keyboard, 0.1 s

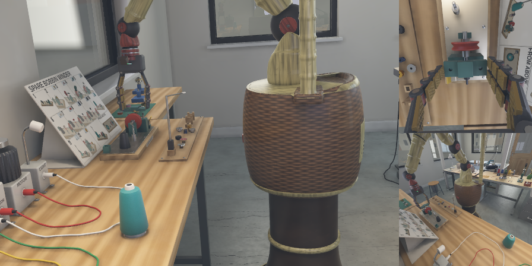R -263 347 1650, -1 100 -9, -99 0 11, 80. Base. Camera 471, -2 28 96, 100 7 0

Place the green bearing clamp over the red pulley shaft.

> f3 x6
